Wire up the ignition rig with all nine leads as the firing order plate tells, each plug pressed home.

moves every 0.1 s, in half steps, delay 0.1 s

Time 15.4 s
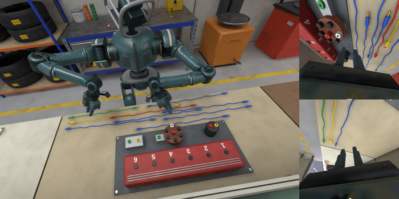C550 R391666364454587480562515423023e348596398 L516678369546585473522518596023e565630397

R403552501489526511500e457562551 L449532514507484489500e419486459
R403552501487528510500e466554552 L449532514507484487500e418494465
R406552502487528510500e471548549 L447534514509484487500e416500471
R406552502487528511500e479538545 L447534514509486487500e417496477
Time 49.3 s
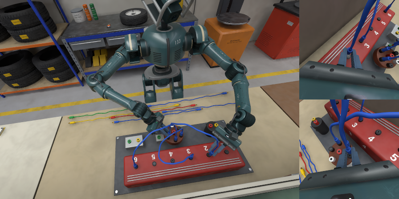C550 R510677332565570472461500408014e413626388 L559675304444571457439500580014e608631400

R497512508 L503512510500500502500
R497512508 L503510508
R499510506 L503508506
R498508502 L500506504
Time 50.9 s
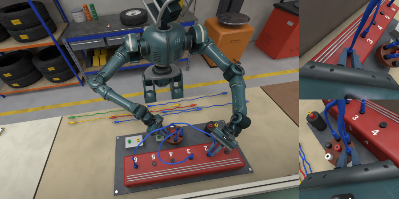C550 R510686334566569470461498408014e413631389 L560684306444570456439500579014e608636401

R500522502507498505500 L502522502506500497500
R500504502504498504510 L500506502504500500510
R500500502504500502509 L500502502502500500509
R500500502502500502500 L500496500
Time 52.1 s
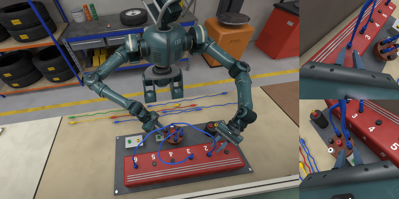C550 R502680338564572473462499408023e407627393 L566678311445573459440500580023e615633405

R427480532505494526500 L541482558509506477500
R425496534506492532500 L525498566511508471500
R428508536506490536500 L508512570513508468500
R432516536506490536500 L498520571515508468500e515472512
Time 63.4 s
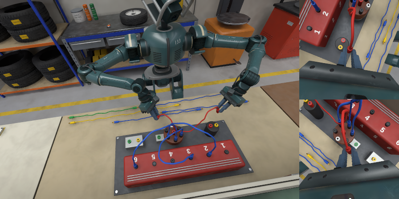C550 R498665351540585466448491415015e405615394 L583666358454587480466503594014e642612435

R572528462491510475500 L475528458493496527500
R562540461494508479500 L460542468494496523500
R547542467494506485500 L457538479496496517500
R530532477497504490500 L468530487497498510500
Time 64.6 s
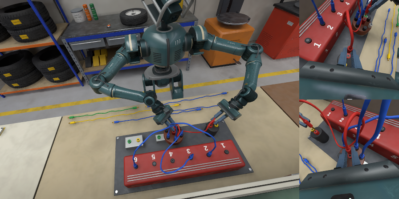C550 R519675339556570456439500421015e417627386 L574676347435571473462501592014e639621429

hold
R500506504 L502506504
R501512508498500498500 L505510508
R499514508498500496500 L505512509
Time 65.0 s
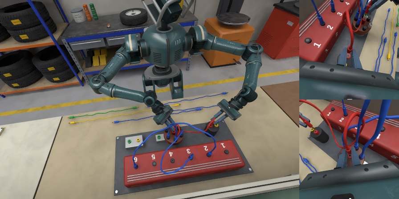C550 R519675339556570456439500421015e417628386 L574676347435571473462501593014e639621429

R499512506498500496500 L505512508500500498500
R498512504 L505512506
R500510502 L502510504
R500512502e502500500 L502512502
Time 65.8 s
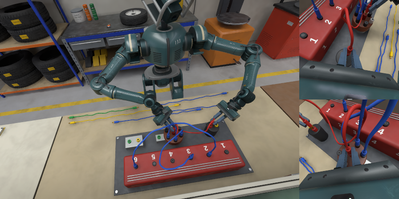C550 R519681341558568455439499421015e416632387 L575682349435571472462501593014e639623430

R498546502505498506500 L500542502506500495500
R498546502507500507500 L500542502
R498550502 L502540502505502493500
hold
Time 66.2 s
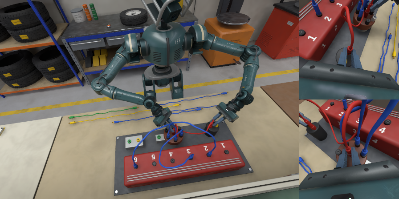C550 R518683341558567454439498421015e417634388 L575685349436571472461502592014e638625430

hold
hold
R498522502509500505500 L500520502506500495500
R500506500506500503510 L498504502504500500510
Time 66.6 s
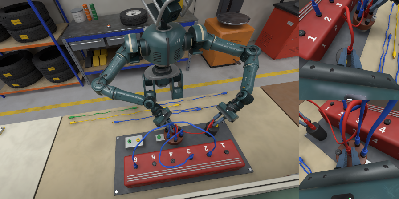C550 R518684341559567454439499421015e417634388 L575685349435571472462502592014e638625430

R500502500504500502509e502488496 L498500502502500500509
R500500500502500502500
L500496500
R500498502 L502498500
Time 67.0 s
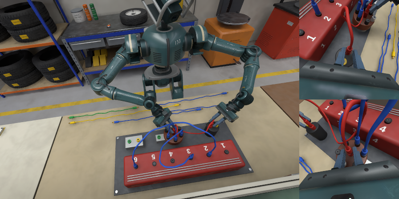C550 R518684341558568455439500421024e416633387 L575685349435571472462501592023e639625430

R494494505 L506494501
R487486510 L515488506
R476476519500500502500 L528478513502502498500
R467468526501498506500 L542470517502502496500
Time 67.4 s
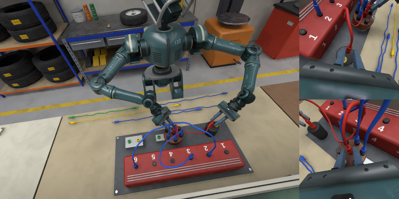C550 R516682342558568455439500421024e415632388 L577683350435571473462501592023e640624431

R457466531504494514500 L557466524503502490500
R454470537507492523500 L566468531504502481500
R460478539509490529500 L568480535505502475500
R468490536510488533500 L569496539507504471500
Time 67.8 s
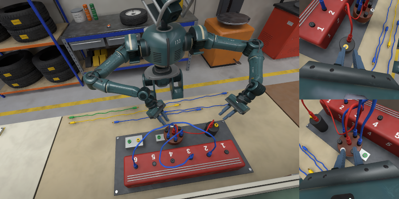C550 R507675350550577460443495418024e408624391 L590676356443578475463503593023e643620439

R482504534510488535500 L565510541509506469500
R494514537512488535500 L559518542510506467500
R502520536512486535500 L557520542508504465500
R504522534510486535500 L557522542508504465500e506488519
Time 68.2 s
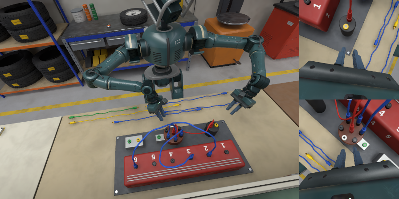C550 R504676358532590471454488412024e412618388 L604678365463591483468505595023e645616445

R504522536510488533500 L557522542508504467500
R504522534510488533500 L557522542508506467500
R502522534510488535500 L557522542508506465500
R504520534510488535500e567486472 L555520542508504465500e503500510
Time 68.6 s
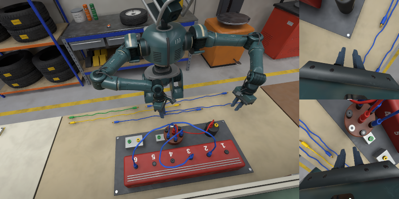C550 R504681366509598480466484407024e424615381 L617682375487599490473506596023e646615450

R504522536510488533500 L555520542508504467500
R504520536510488533500 L557520542508504467500
R504520536510488533500 L557522544510504465500
R504522534510486535500 L555520542508506465500
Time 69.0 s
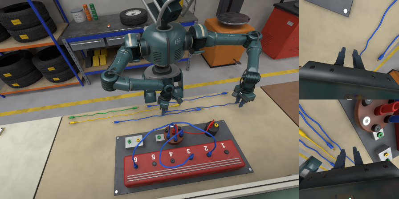C550 R505685373485598487479484403024e439613376 L629687384513599497478506597023e647615454

R504522534510486535500 L555520542508506467500
R504520536510488533500 L555520542508504467500
R504520536510488533500 L555520542508504467500
R504520534510488533500 L555520542508504467500
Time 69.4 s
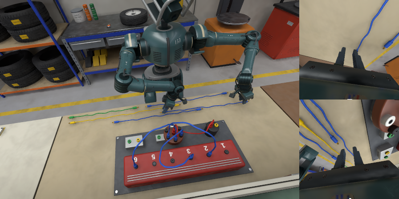C550 R506690381461592492493488401024e455615374 L641691394538593502484505599023e648616458

R504520534510488533500e577514507 L555520542508504465500
R504520534510488533500e586498513 L555520540508506465500
R506518532510488531500 L551518539509504469500e503504508
R505514528509490527500 L544516535507504473500
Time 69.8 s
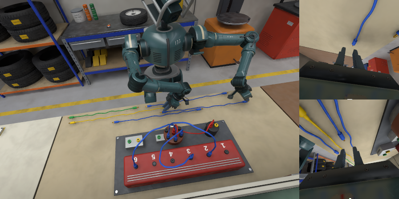C550 R507694388439579493505495400024e473618376 L654696403560580506489501599023e648619461

R502512520506492519500 L531510523504504479500
R501508512503496512500 L520508516503502488500
R501504506501498506500
hold
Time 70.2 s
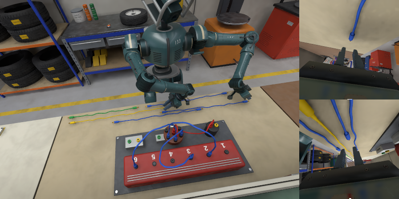C550 R507696392430571493510500400024e483622379 L659698408570571506491500600023e648619462

L500500500
hold
R498502498 L500502500
R492516497500498498500 L500518500500498500500
R486532498500496498500 L502536498
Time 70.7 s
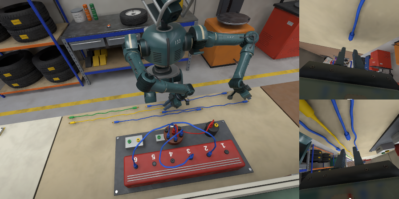C550 R507697392429570493510500401024e483622379 L660698408570571507491500600023e648619462

R484546498 L502550498500498500500
R485554496500496500500 L502556500500498500500
R490542497 L500542500500498500500
R500522500 L500522500
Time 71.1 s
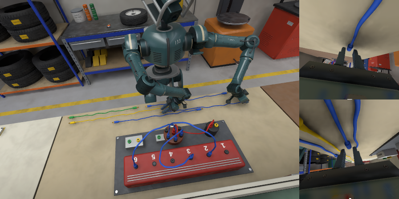C550 R503707391430571491513500401024e482627379 L660709408570570508489500599023e647622456

R514508502
R525502503
R518500502
hold
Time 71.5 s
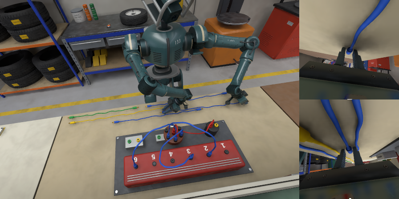C550 R507709392430571491513500401024e485629380 L660711408570571508489500599023e647623454

hold
R500500500500500500477 L500502500500500500477
hold
hold
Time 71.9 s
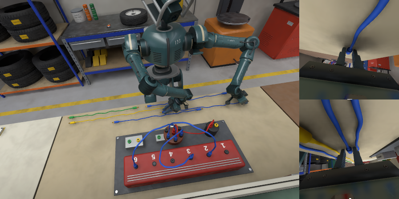C550 R507709392430571491513500401019e485629381 L660711408570570508488500599016e647623454

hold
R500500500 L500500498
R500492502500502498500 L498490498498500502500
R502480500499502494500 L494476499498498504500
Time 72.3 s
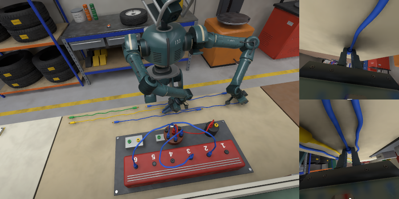C550 R507709392430571491513500401015e485629381 L660711408570571508489500599014e647623454

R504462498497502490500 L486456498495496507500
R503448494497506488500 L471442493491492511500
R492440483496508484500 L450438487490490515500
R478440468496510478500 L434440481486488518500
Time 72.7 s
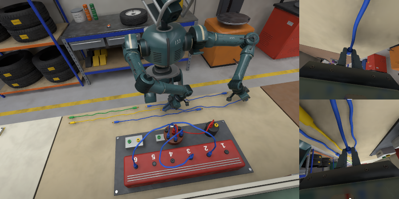C550 R507700391436576492510497401015e481623378 L655700407565576507484504599016e648620460

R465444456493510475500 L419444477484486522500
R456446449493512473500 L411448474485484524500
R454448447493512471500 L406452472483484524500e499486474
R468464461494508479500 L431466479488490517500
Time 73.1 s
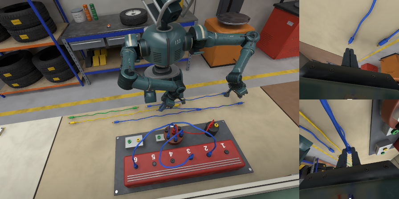C550 R499687381452587492500491400015e462611374 L637688401551586503472513595000e648618460

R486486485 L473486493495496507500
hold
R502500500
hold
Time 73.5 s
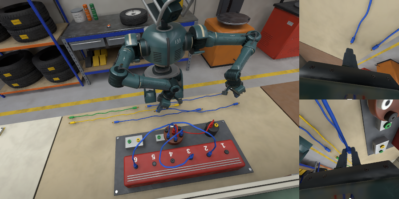C550 R497684378457590491497489401015e451606374 L631685399546589501468515594000e648616457

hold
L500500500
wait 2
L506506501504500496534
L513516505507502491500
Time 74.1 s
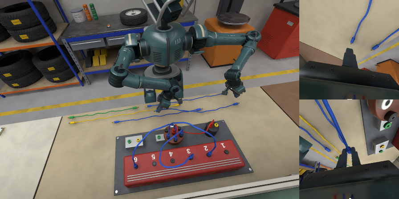C550 R496684378457590491497489401015e451606374 L631685399546589501468515594000e648616457

L523530509514504484500
L532540513520506478500
L538544514521506475500
L536542514521506475500
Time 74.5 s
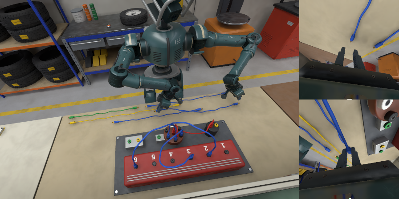C550 R496684378457590491497489401015e451606374 L635691401556582509472509596030e647618452

L527532509516504482500
L517520506509502489500
L506508503503502494500
hold
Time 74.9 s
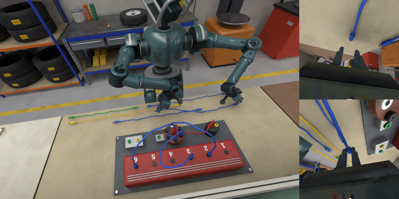C550 R496684378457590491497489401015e451606374 L642698404567572516476501597034e645621446

hold
L500518500
L500536500502498500500
L500548500
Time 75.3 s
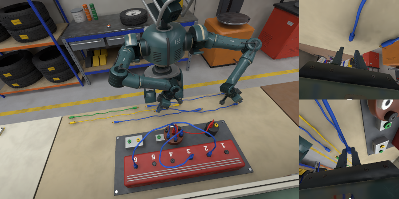C550 R496684378457590491497489401015e451606374 L642700404568572516477501597034e645622445

L498554498
L498540500
L498520500
L500508500
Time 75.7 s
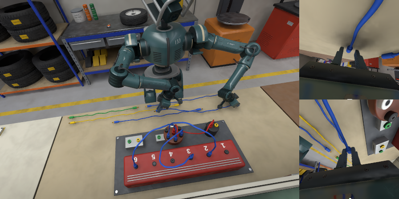C550 R496684378457590491497489401015e451606374 L641710404568571517476499597034e643626440

hold
hold
L500500500500500502466
hold
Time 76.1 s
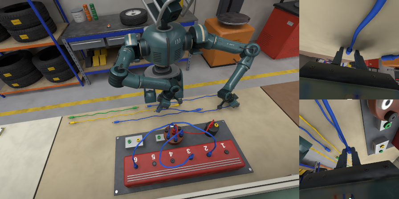C550 R496684378457590491497489401015e451606374 L641711404568571518476499597034e643626440

hold
L500500500
hold
hold
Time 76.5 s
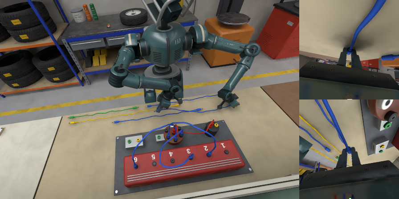C550 R496684378457590491497489401015e451606374 L641711404568572518476499597015e643626440

hold
R499498494500502496500 L498490500498498500500
R496498486497502492500 L494478499496498502500
R491498475497504488500 L485458496493496507500
R490496465496506482500 L475444493491494511500
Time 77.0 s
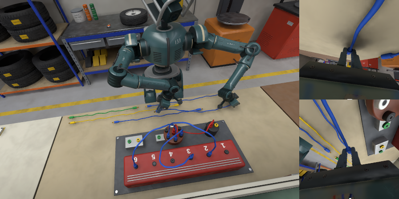C550 R496684377459591491496488401015e449606375 L641709404567572517475500597014e643625441

R487494455494510479500 L456442483488490515500
R487496451493510477500 L437446475484488520500e499478494
R486496449493510475500 L422452466480486522500
R486496449491510475500 L413456461479486525500
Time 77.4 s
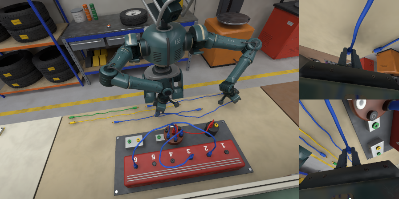C550 R494683367473596489488486402015e438606377 L631696400557581514468507594014e645620444

R487496451493508477500 L409458462481486526500
R487496451493508477500 L409460462481486526500
R487496451493510475500 L409460460479486525500
R487496451493510475500 L411460460479484525500
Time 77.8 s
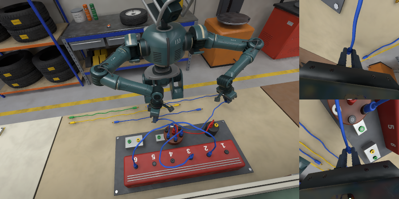C550 R491682356491599485478484404015e426607381 L612687391539592505456514588014e643618438

R489496451493510477500 L409460462479484527500e484488466
R489496451493510477500 L407464462479486527500e484486466
R487494451493510475500 L405470462479486525500
R487494451493510475500 L403478462479486525500
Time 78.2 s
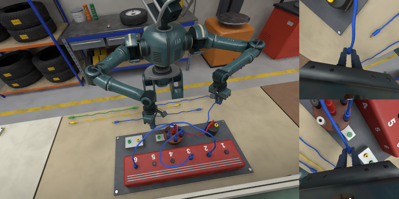C550 R488681345508598481467484407015e417610385 L591678382521597493442518580014e640616430

R490494451493510477500 L399484465479486525500
R498490448493510477500 L399488465479486527500
R510482447491508477500 L399488465479486527500
R522476445492508479500 L398488465479486525500e460510452
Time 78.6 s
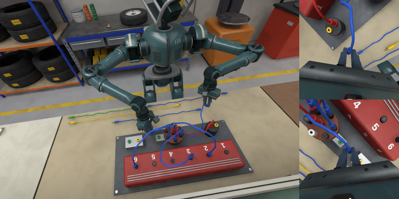C550 R486679334524594475458487410015e412613388 L569674374504598479430518569014e633617420

R532472442494510479500 L398488465479486525500e458508452
R536468440494510479500e524500483 L398486465479486525500
R538466441494508479500 L398486465479486525500
R540464441494508479500 L398486465477486527500
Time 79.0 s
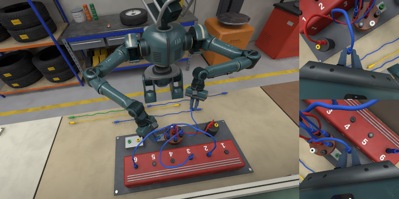C550 R491674323536588469451490414015e415615386 L549672367492593465421515560014e623620409

R540468441494510479500 L399490465479486527500
R540472441493510477500 L401492463479486525500
R538484445494508479500 L411502458480486522500
R541504453496508482500 L424518452482488520500
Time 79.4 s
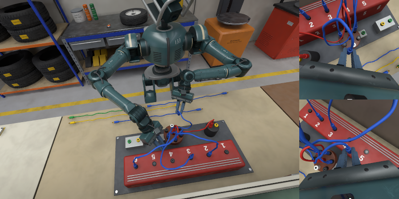C550 R502666308549578462443495418015e422616382 L524669358479582447412507547014e610626400

R542522459496506486500 L446534446486492516500e460536488
R537532468497504490500 L466544445489494513500e469532495
R526526479497504494500 L479540458493496509500
R517518488 L491528473494498505500
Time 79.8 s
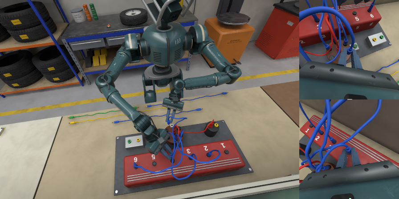C550 R510670299555572458440499420015e431622379 L511675347473573437408501540014e599633396

R508510495500502498500 L499514488
hold
hold
L502500500
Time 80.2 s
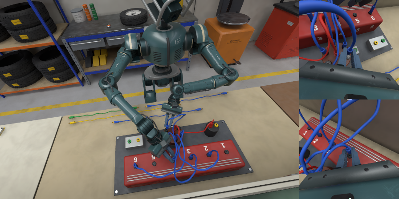C550 R512672298556570456438500421015e433624378 L509679343472571435408500539014e598636397

hold
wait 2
L502500498
hold
hold
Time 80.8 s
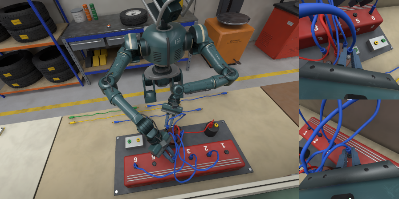C550 R512672298556570456439500421015e433624378 L510679343472571435408500539014e598636397

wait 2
R500504502 L498506504
R499510506 L495512511
R499514508 L493514513
R499512508500500498500 L495512509
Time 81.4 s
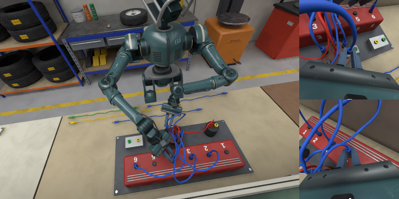C550 R512673299556571456438500421015e433624378 L509681344472571435408500539014e597637397

R501510506 L497512506
R500510504 L498510504
R500512502 L500512500
R500516500 L500514500
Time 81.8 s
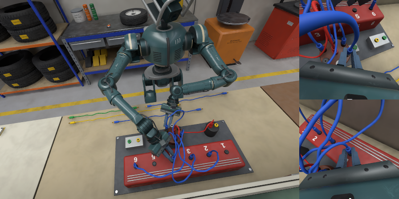C550 R512676300556570456439500421015e432625379 L509683345472571435408500539014e597639397

R500522500 L500522500
R500526500 L500528500
R500534500502500502500 L500536502504500498500
R498544500505500506500 L500544502508500497500
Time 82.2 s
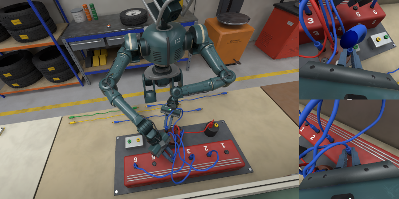C550 R512678300557569456438500421015e432627379 L509686345472570434408500539014e597641398

R498542502505500506500 L500546502510500497500
R498546502507500507500 L500546502
R498540502
L500542504512502497500
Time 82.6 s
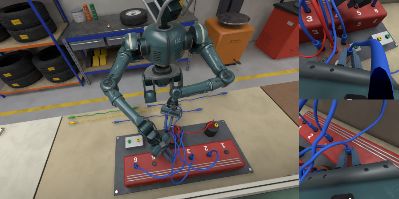C550 R512681300556570455438499421015e433629379 L509688345473569433408500538014e596643398

hold
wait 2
R500520500504498504500 L500522502508500497500e498496496
R500504500502498502510 L500506502506500499510e502490496
R500500500502500502509 L500502502504500500509
